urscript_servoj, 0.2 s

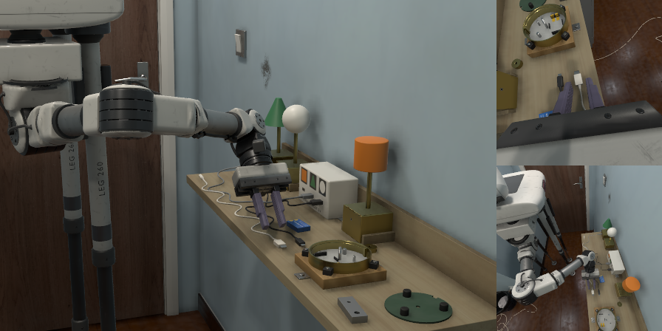R joints -8 105 -99 116 -114 103 130, 579 383 43, 68 -8 -73, -13 -99 -1, 26. Torso joints 604. Base. Camera 1738 -286 518, -85 45 -26, 46 89 1
servoj([-0.1473, 1.8266, -1.7356, 2.0163, -1.9881, 1.8037, 2.2633])
rq_move(195)
set_torso([0.604])
set_base([0.000, 0.000, 0.0000])

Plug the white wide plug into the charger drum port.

servoj([-0.1370, 1.8196, -1.7517, 2.0098, -2.0113, 1.7783, 2.2441])
set_base([0.000, 0.000, 0.0006])
